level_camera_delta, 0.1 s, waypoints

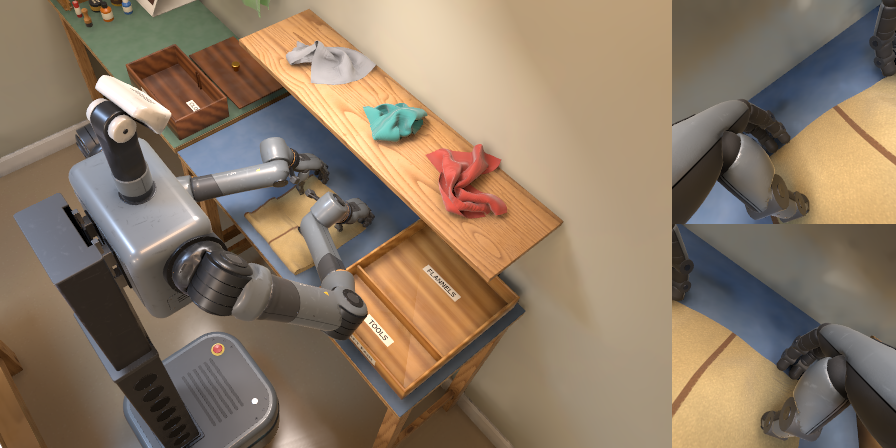R 110 1401 976, -3 100 7, 79 -2 62, 51, tips 17 13 123, 27 81 125, 6 81 125, -16 81 121. L -2 1401 1113, 8 100 -5, -79 3 -61, 62, tips 16 -7 123, 27 -86 125, 6 -86 124, -16 -87 121. Base. Camera 2259, 4 82 57, 100 -5 0

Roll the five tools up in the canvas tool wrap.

R497500498500500500484t500507500i499493500m500494500r500492500 L497500497500500500481t500489500i499511500m500512500r501511500 B500500500
